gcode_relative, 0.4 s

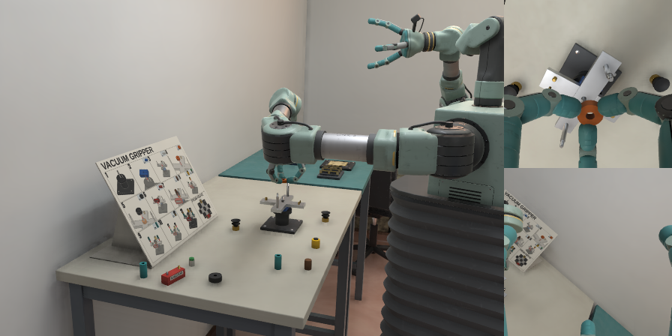R 424 -219 561, 82 57 -7, 58 -81 12, 142, tips 0 -82 147, 71 41 147, -71 41 147. L 542 95 155, -1 0 -100, 16 99 0, 19, tips 0 19 132, 14 -8 132, -15 -9 132. Base. Camera -241 1242 538, 60 -76 -24, -78 -62 1

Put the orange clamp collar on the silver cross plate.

T2 G91 G1 X12.0 Y-15.4 Z-40.0 A0.1 B-0.1 C-0.9 S3.9
